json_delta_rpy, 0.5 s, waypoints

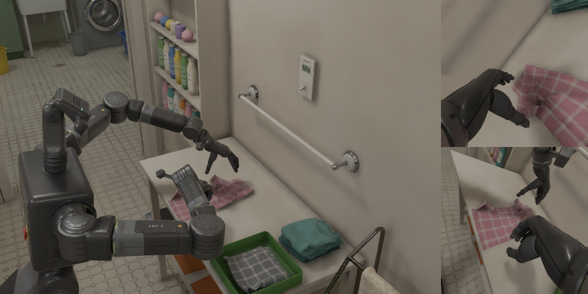R 488 51 823, -2 8 -100, 75 66 4, 22, tips 15 28 125, 21 66 125, 4 66 125, -12 66 121, -28 67 109. L 673 204 822, 0 0 -100, -94 35 0, 96, tips 15 12 123, 21 -106 124, 4 -106 125, -13 -107 121, -28 -104 102. Base. Camera 1 -1201 1841, 37 78 -50, 90 -44 -2

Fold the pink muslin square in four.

{"right": {"position": {"x": 0.1, "y": 0.1, "z": -0.1}, "thumb": {"thumb_x": -0.1, "thumb_y": 0.2, "thumb_z": 0.0}, "index": {"index_x": 0.1, "index_y": 0.4, "index_z": 0.4}, "middle": {"middle_x": 0.0, "middle_y": -0.7, "middle_z": 0.1}, "ring": {"ring_x": 0.0, "ring_y": 0.1, "ring_z": 0.0}, "little": {"little_x": 0.1, "little_y": 0.1, "little_z": 0.0}}, "left": {"position": {"x": 0.3, "y": -30.9, "z": -0.4}, "rotation": {"roll": -0.1, "pitch": 0.0, "yaw": 0.0}, "thumb": {"thumb_x": -0.1, "thumb_y": -0.3, "thumb_z": 0.2}, "index": {"index_x": 0.1, "index_y": -0.2, "index_z": -0.1}, "middle": {"middle_x": -0.3, "middle_y": -0.3, "middle_z": 0.5}, "ring": {"ring_x": 0.1, "ring_y": 0.5, "ring_z": 0.1}, "little": {"little_x": 0.0, "little_y": -0.5, "little_z": -0.6}}, "base": {"forward": 0.0, "left": 29.0, "turn_left": 0.0}}
